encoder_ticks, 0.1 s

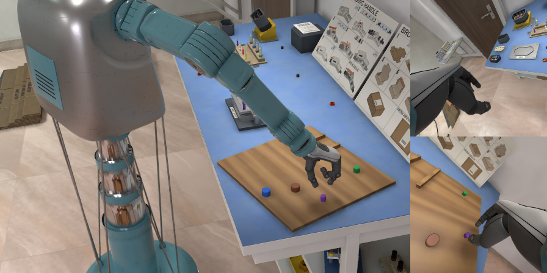R joints 52 103 -104 92 8 -6 102, 251 -656 70, 0 1 -100, 88 -48 -1, 13, tips 15 27 124, 15 67 125, 7 44 74. L joints 71 101 -76 123 56 -62 64, 378 498 248, 0 0 -100, -87 -50 0, 26, tips 15 -18 124, 15 -75 125, 7 -43 74. Torso joints 425. Base. Camera -668 -1409 949, 51 69 -52, 77 -63 -8
2641,3223,860,3094,2143,1984,3209,13,15,27,124,15,67,125,7,44,74,2860,3192,1185,3450,2689,1344,2774,26,15,-18,124,15,-75,125,7,-43,74,425,0,0,2048

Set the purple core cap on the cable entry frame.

2746,3206,755,3072,2099,1969,3248,13,15,28,124,15,67,126,7,44,74,2860,3192,1185,3450,2689,1344,2774,26,15,-18,124,15,-75,125,7,-43,74,425,0,0,2048
